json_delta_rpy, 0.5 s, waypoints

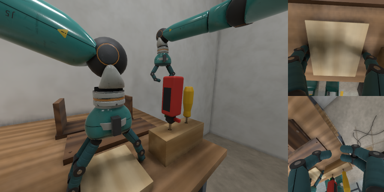R 559 -437 211, -1 0 -100, -53 -85 1, 18, tips 0 -18 130, 12 17 130, -12 17 131. L 369 -102 18, 1 0 -100, 0 -100 0, 126, tips 0 75 145, 12 -74 146, -12 -74 147. Base. Camera 175 -52 209, 82 -56 -14, -57 -83 0

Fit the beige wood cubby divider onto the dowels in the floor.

{"right": {"position": {"x": 0.2, "y": 0.2, "z": -0.2}, "thumb": {"thumb_x": 0.0, "thumb_y": 0.0, "thumb_z": 0.3}, "index": {"index_x": 0.0, "index_y": 0.1, "index_z": -0.1}, "middle": {"middle_x": 0.0, "middle_y": 0.3, "middle_z": 0.0}}, "left": {"position": {"x": -0.1, "y": 0.0, "z": -1.6}, "rotation": {"roll": 0.0, "pitch": -0.1, "yaw": 0.0}, "grip": 0.90, "thumb": {"thumb_x": 0.0, "thumb_y": -8.4, "thumb_z": 0.3}, "index": {"index_x": 0.0, "index_y": 11.6, "index_z": 0.1}, "middle": {"middle_x": 0.0, "middle_y": 9.3, "middle_z": 0.3}}}
